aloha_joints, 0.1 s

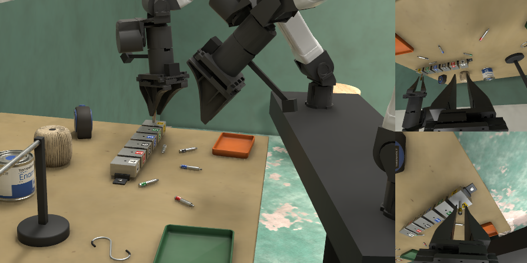R joints 15 37 81 66 81 -112, 470 -200 61, -11 14 -98, -80 -60 1, 18. L joints 38 -4 122 24 101 13, 359 97 143, 59 -23 -77, 36 93 0, 23. Camera 419 1121 461, -4 -95 -32, -100 2 4
[0.656, -0.078, 2.138, 0.414, 1.756, 0.228, 0.31, 0.270, 0.644, 1.411, 1.158, 1.410, -1.953, 0.23]

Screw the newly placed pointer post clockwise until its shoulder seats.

[0.656, -0.078, 2.138, 0.414, 1.756, 0.228, 0.31, 0.270, 0.644, 1.411, 1.154, 1.410, -1.928, 0.23]
